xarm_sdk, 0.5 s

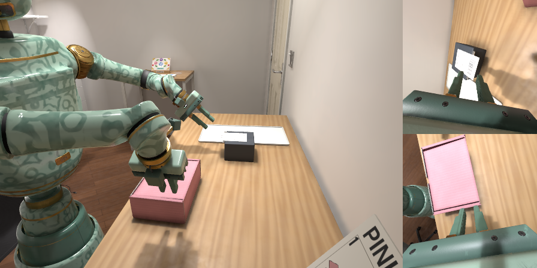R 591 -103 123, -4 40 -91, 99 12 0, 19. L 567 308 133, 74 11 -66, -66 -10 -75, 30. Base. Camera 827 -541 474, -29 87 -40, 95 31 -3
right.set_servo_cartesian([591.3, -102.7, 122.8, 179.7, -24.0, 96.9])
right.set_gripper_position(149)
left.set_servo_cartesian([567.1, 308.5, 132.9, -131.6, -0.3, -81.6])
left.set_gripper_position(231)
base.move(0.0, 0.0, 0.0)

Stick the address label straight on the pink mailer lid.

right.set_servo_cartesian([591.3, -102.7, 122.7, 179.7, -24.0, 96.9])
left.set_servo_cartesian([567.0, 307.2, 101.9, -115.4, -0.2, -81.0])
left.set_gripper_position(207)
base.move(0.0, 0.1, 0.0)
